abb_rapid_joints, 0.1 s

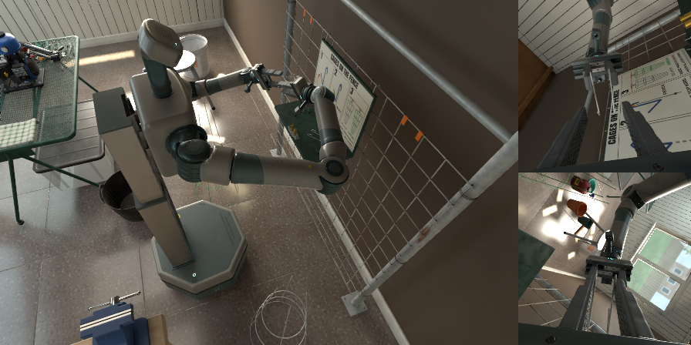R joints 82 31 -79 101 126 -44 23, 566 104 1140, -15 90 -40, -42 31 85, 32. L joints 19 40 -17 109 148 -40 -12, 592 163 1137, 32 -87 39, 41 -24 -88, 55. Torso joints 734. Base. Camera 17 -855 1959, 25 55 -80, 92 -40 1
T_ROB_R: MoveAbsJ [81.9,30.6,-78.6,101.1,126.1,-43.5,22.9], vmax, fine, tool0;
T_ROB_R: g_MoveTo 31.7;
T_ROB_L: MoveAbsJ [18.7,40.1,-16.9,108.6,147.6,-40.5,-12.4], vmax, fine, tool0;
T_ROB_L: g_MoveTo 55.2;
Set_torso [733.5];
Set_base [0.0,0.0,0.0];

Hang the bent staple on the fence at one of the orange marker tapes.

T_ROB_R: MoveAbsJ [77.9,29.7,-75.8,99.7,128.1,-43.8,17.6], vmax, fine, tool0;
T_ROB_R: g_MoveTo 0.0;
T_ROB_L: MoveAbsJ [18.5,40.1,-16.7,108.7,147.7,-40.6,-12.5], vmax, fine, tool0;
